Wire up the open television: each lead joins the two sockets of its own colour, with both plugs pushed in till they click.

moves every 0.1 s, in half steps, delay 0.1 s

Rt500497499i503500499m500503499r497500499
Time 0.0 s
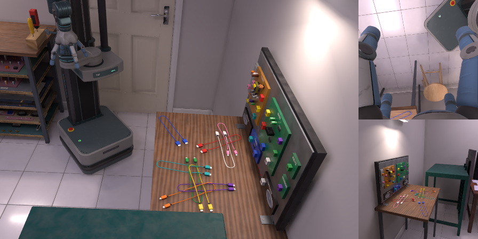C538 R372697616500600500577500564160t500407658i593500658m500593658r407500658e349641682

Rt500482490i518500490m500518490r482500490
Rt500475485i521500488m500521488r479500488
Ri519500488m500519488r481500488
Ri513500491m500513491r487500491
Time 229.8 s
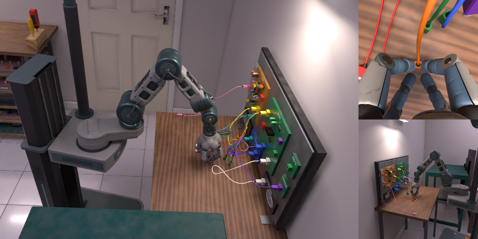C538 R560753506515599501452508413019t500481656i517500656m500520657r481500658e502635508

R473442499501494507500
R473438501500496508500
R475434506500498511500
R476430507497502514500
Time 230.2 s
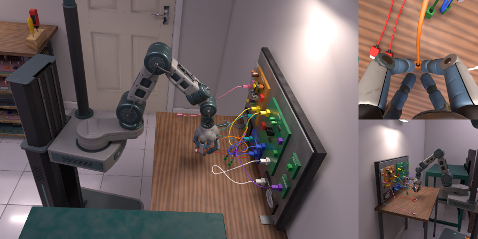C538 R555742505512599502455508411019t500481656i517500656m500520657r481500658e492630507

R477428508496506516500
R477426511496508516500
R477428517497508517500
R479432524497508517500
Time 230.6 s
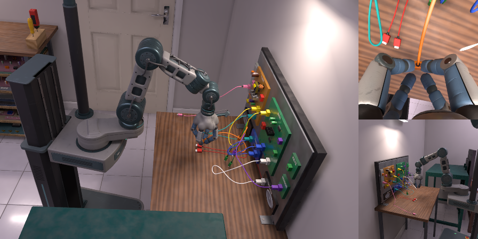C538 R549727507503600500453502412019t500481656i517500656m500520657r481500658e484627510

R482440532497508517500
R482446538499510516500
R484456544499510516500
R486462548497510514500
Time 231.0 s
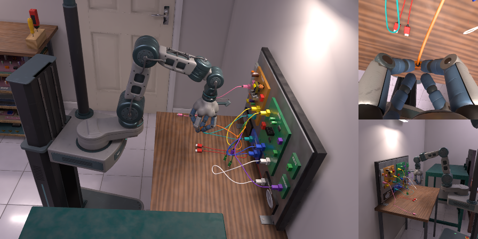C538 R544714512492600499448495415019t500481656i517500656m500520657r481500658e481626513

R487468549497510514500
R486470551499510513500
R487472552500510514500
R491472551499508513500
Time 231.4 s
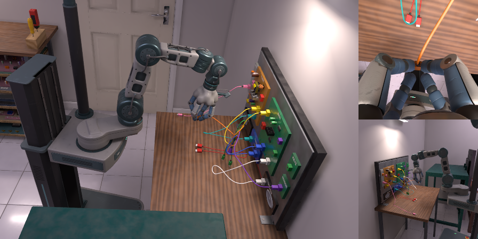C538 R541705524481598498442487419019t500481656i517500656m500520657r481500658e483627517

R497480540500506508500e510522558
R494488523500504506500e498528572
R489492514500504506500e491526557
R491490514e493516533
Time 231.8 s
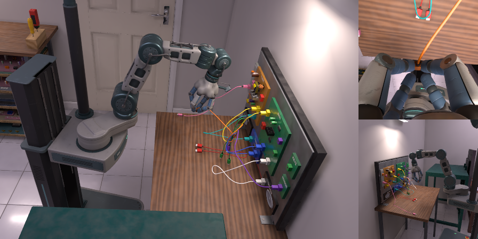C538 R539701532474597499439483422019t500481656i517500656m500520657r481500658e485631529

R499490516500504503500e501508518
R497490517499504504500
R494488525499504507500
R494482531499506507500
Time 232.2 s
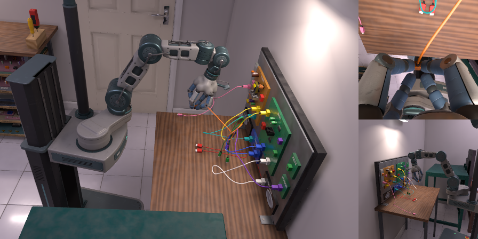C538 R537698535471596500438481424019t500481656i517500656m500520657r481500658e484634534

R494484528500506506500
R496492516500502503500
hold
hold
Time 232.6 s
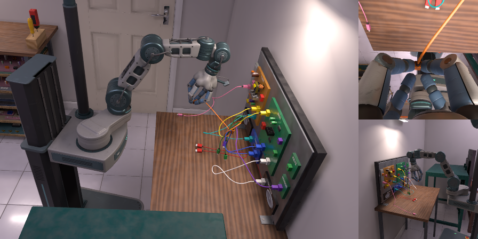C538 R536696540468595500436478426019t500481656i517500656m500520657r481500658e486635536

hold
hold
hold
hold
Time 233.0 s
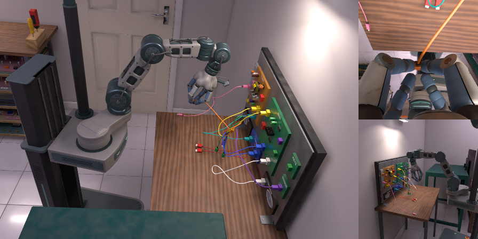C538 R536696540467595500436478426019t500481656i517500656m500520657r481500658e486635536

hold
hold
hold
hold
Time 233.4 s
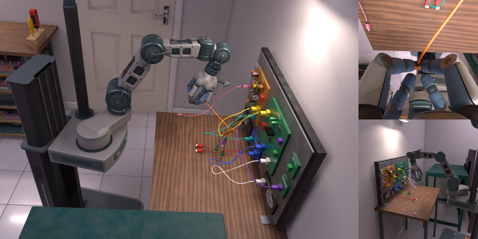C538 R536696540467595500436478426019t500481656i517500656m500520657r481500658e486635536

hold
hold
hold
hold
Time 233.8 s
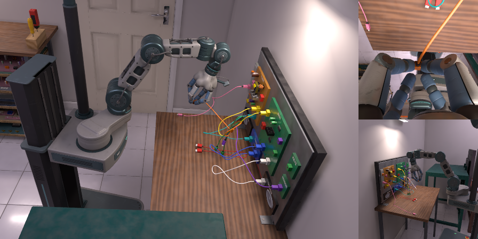C538 R536696540467595500436478426019t500481656i517500656m500520657r481500658e486635536

hold
hold
hold
hold
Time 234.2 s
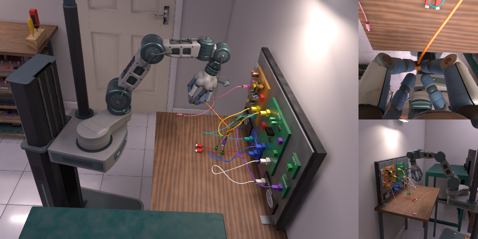C538 R536696540467595500436478426019t500481656i517500656m500520657r481500658e486635536

hold
hold
hold
hold
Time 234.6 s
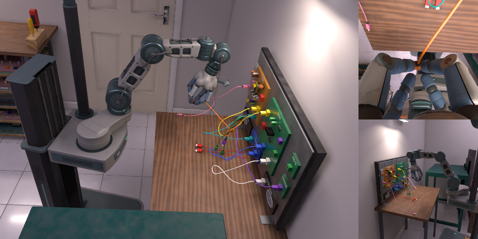C538 R536696540467595500436478426019t500481656i517500656m500520657r481500658e486635536

hold
hold
hold
hold
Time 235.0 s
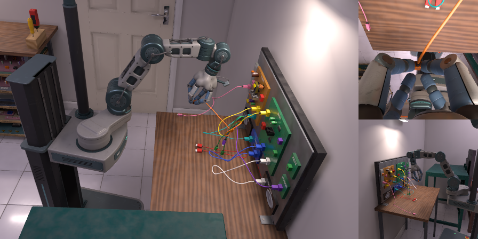C538 R536696540467595500436478426019t500481656i517500656m500520657r481500658e486635536

R491494511
R484488524500502497500
R482486532
R483484534500502497500
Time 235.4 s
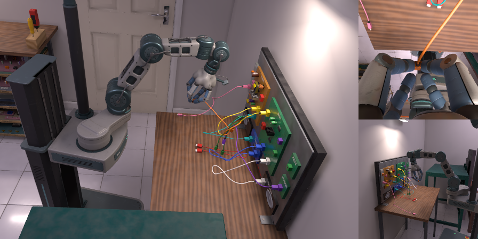C538 R535695542468595501436479426019t500481656i517500656m500520657r481500658e484635538

R483484534500502497500
R480484537500504497500
R477484537
R480484534500502497500
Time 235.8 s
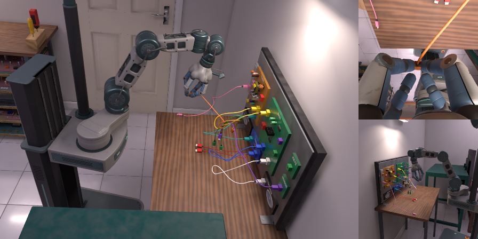C538 R531691550470595501434480428019t500481656i517500656m500520657r481500658e479634541

R483486531500502497500
R484488527
R491492517500502500500
hold
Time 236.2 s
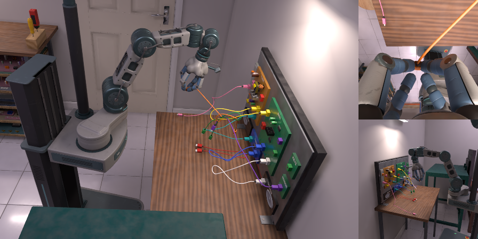C538 R528689556472596502432481429019t500481656i517500656m500520657r481500658e476633544

R500500500
hold
hold
hold
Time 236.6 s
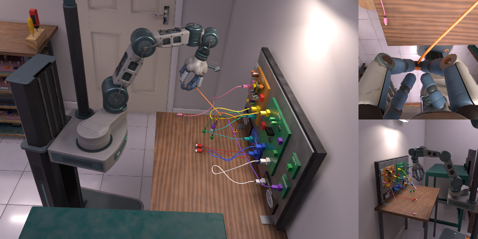C538 R527688557472596502432481429019t500481656i517500656m500520657r481500658e476633544

hold
hold
hold
hold
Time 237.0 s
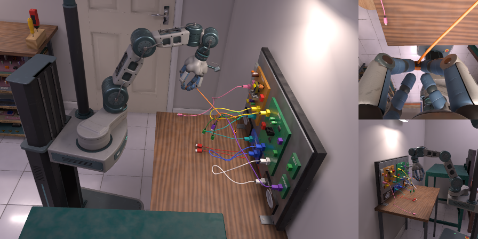C538 R527688557472596502432481429019t500481656i517500656m500520657r481500658e476633544

R499498501
R497496506501500499500
R496496510
R496496510500500497500
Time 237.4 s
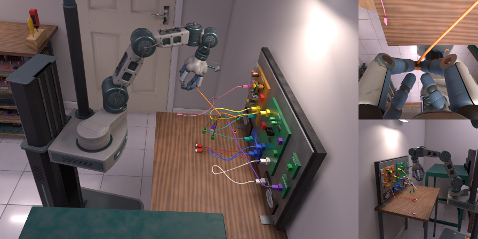C538 R527688558472596502432482429019t500481656i517500656m500520657r481500658e475633544

R496496510
R494496511
R494494511499500499500
R494494511500500497500
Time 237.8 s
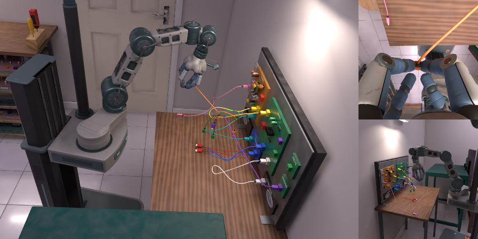C538 R526687560473596502431483429019t500481656i517500656m500520657r481500658e474632545

R496496510
R496496510
R496496510499500499500
R494494511
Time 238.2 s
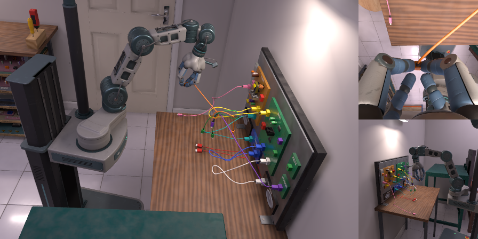C538 R525686562474597502431483429019t500481656i517500656m500520657r481500658e473632546

R494494511500500497500
R496496510
R496496510
R496496510500500497500
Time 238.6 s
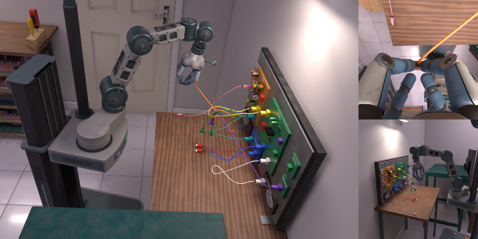C538 R524685564476597502431484430019t500481656i517500656m500520657r481500658e471632547

R494496511
R494496511
R496494510
R496496510499502499500
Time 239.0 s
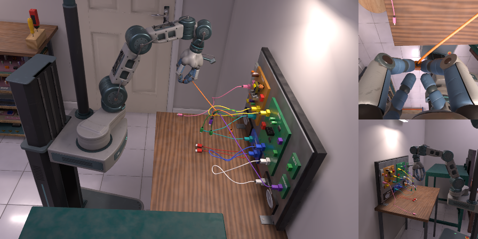C538 R523685566477597502430485430019t500481656i517500656m500520657r481500658e470632547

R496496510500502497500
R494496511
R496494510
R494494511
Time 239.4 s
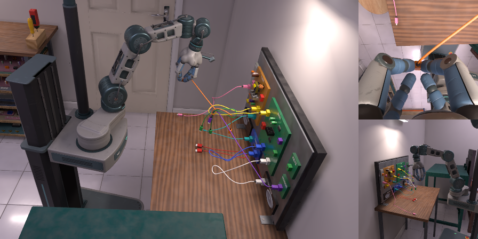C538 R523684568478598502430486430019t500481656i517500656m500520657r481500658e469631548

R494496511500500497500
R494496511
R494494511
R496494510499500499500
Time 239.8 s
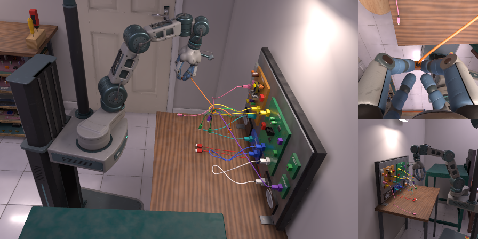C538 R522683571479598502429487431019t500481656i517500656m500520657r481500658e468631549

R496496510500500497500
R494496511
R494496511
R494496511499500499500
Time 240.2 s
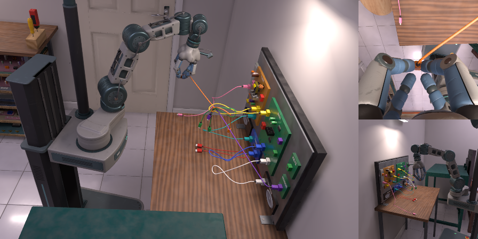C538 R521682573481598502429488431019t500481656i517500656m500520657r481500658e467631549

R496496510
R494494511500500497500
R494494511
R494496511
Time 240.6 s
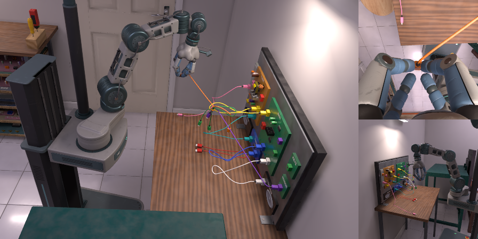C538 R520681575482598502429488431019t500481656i517500656m500520657r481500658e466631550

R494496511500500497500
R496496513
R494494511
R496494510
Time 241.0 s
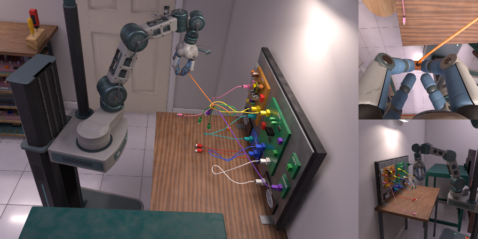C538 R519680577483599502428489431019t500481656i517500656m500520657r481500658e465631550

R496496510500500497500
R494496511
R493494513
R494494511499500499500
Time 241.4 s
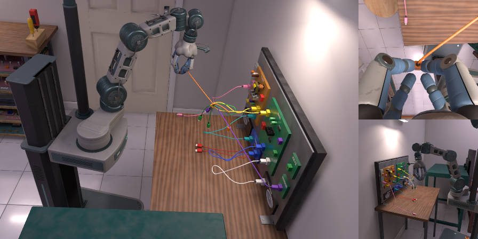C538 R518679579484599502428490431019t500481656i517500656m500520657r481500658e465631551

R494496511
R494496511500500497500
R496496510
hold
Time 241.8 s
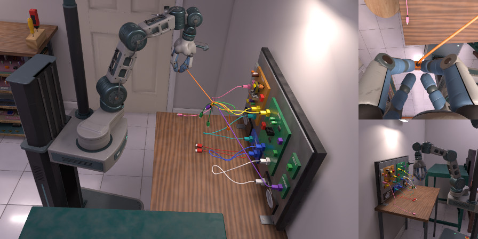C538 R517679581485599501428490432019t500481656i517500656m500520657r481500658e464630551

hold
hold
hold
hold
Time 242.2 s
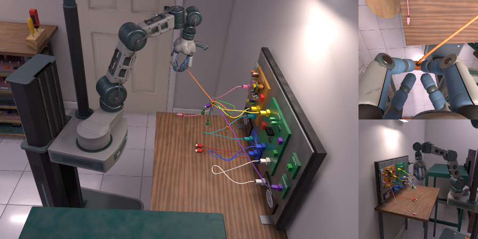C538 R517678582486599502428491432019t500481656i517500656m500520657r481500658e464630552

hold
hold
hold
hold
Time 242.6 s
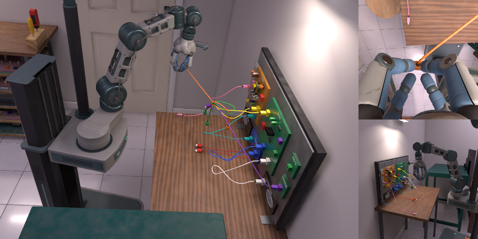C538 R517678582486599502428491432019t500481656i517500656m500520657r481500658e464630552

hold
hold
hold
hold
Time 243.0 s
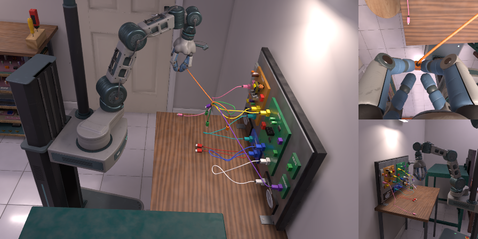C538 R517678582486599502428491432019t500481656i517500656m500520657r481500658e464630552

hold
hold
hold
hold
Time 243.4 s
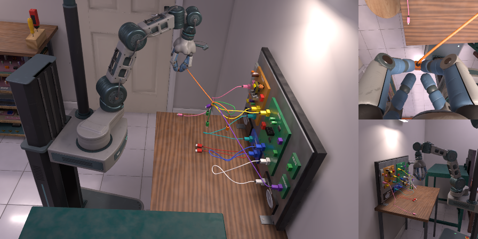C538 R517678582486599502428491432019t500481656i517500656m500520657r481500658e464630552

hold
hold
hold
hold
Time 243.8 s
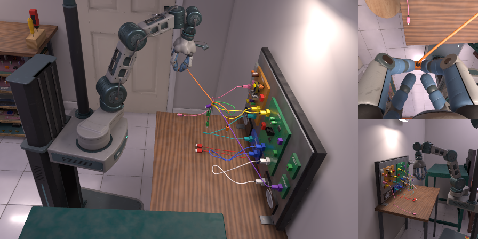C538 R517678582486599502428491432019t500481656i517500656m500520657r481500658e464630552

hold
hold
hold
hold
